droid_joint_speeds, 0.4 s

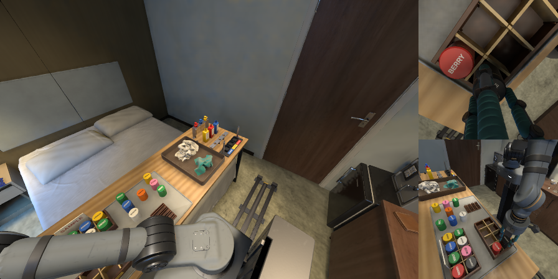R joints -41 -13 53 101 -8 31 55, 403 415 101, 0 -1 -100, -14 -99 1, 50. Torso joints 847. Base. Camera -8 102 910, 46 -61 -65, -79 -61 0

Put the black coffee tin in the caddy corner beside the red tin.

[0.00, 0.00, 0.14, -0.05, 0.03, -0.11, 0.03, 0.68, 0.000, 0.000, 0.000, 0.000]
